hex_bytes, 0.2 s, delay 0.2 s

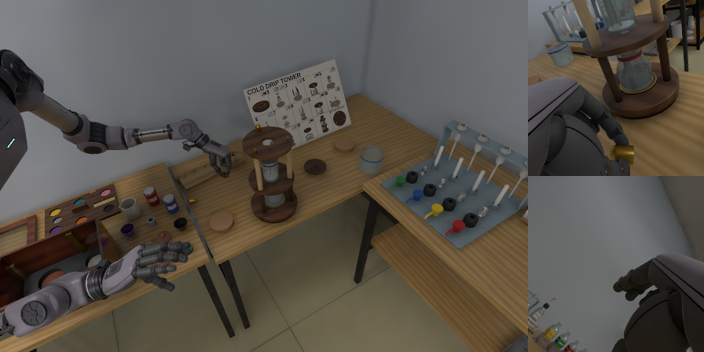R -245 586 349, 87 49 5, 47 -84 27, 96, tips 15 -12 123, 26 105 124, 5 106 125, -16 106 122, -40 102 103. L -238 827 901, 6 95 -30, -99 8 6, 2, tips 12 -35 123, 21 -59 125, 5 -45 63, -12 -43 56, -28 -40 51. Base. Camera 925, -7 69 72, 100 10 0

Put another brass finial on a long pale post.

8008008008008008000008008008008008008008008008008008008008008008008CE71C6BC8A06F5948FFF800800800800800800800800800800800800800800800800800800
